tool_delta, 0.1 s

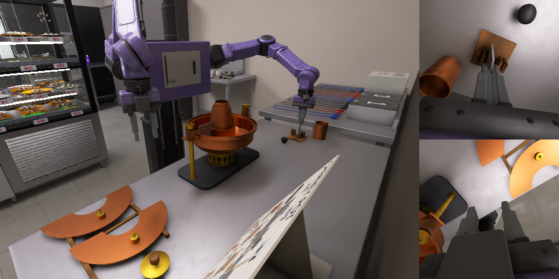R -183 233 555, 0 100 0, -91 0 -41, 40. L 441 361 1000, 0 100 0, -86 0 51, 2. Base. Camera 455, -1 41 91, 100 2 0

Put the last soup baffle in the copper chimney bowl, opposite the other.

R500500500 L503502465500500497498 B500500500
